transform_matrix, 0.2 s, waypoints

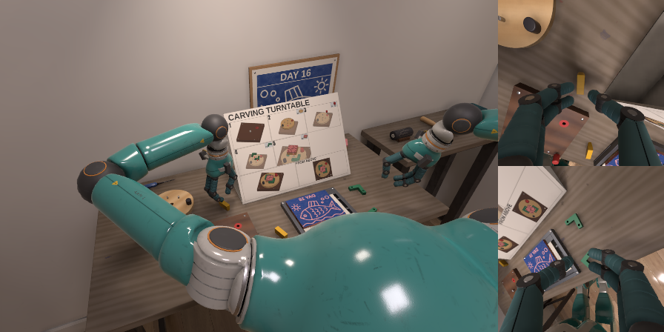R 415 -247 949, 27 30 -91, -28 -88 -38, 22, tips 0 -20 145, 12 19 147, -12 19 147. L 476 252 884, 0 0 -100, 66 -75 0, 20, tips 0 19 146, 12 -18 146, -12 -18 146. Base. Camera -184 195 1471, 80 -3 -59, -7 -100 -4
right matrix: 0.919 -0.282 0.275 0.415 -0.361 -0.882 0.303 -0.247 0.157 -0.378 -0.912 0.949; gripper: 0.022; thumb: 0.000 -0.020 0.145; index: 0.012 0.019 0.147; middle: -0.012 0.019 0.147
left matrix: 0.754 0.657 0.001 0.476 0.657 -0.754 0.000 0.252 0.001 0.001 -1.000 0.884; gripper: 0.020; thumb: 0.000 0.019 0.146; index: 0.012 -0.018 0.146; middle: -0.012 -0.018 0.146
base: 0.000 0.000 0.000

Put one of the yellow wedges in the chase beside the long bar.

right matrix: 0.919 -0.282 0.275 0.415 -0.361 -0.882 0.303 -0.247 0.157 -0.378 -0.912 0.950; middle: -0.012 0.018 0.146
left matrix: 0.754 0.657 -0.003 0.475 0.657 -0.754 -0.003 0.253 -0.004 0.000 -1.000 0.870; index: 0.012 -0.019 0.147; middle: -0.012 -0.019 0.147
